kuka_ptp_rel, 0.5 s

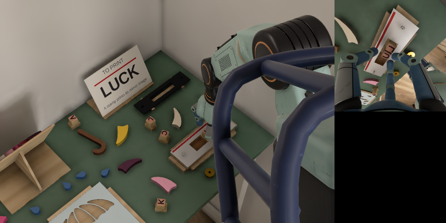R joints 17 31 110 5 32 154, 433 -140 61, 1 1 -100, -100 -7 -1, 26, tips 0 -40 147, 10 6 147, -11 6 147. Torso joints 286. Camera -45 441 1152, 45 -39 -80, -65 -76 1

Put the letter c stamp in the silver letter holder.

PTP_REL {A1 -7.66, A2 -3.02, A3 -2.52, A4 -2.93, A5 -0.66, A6 -5.84}
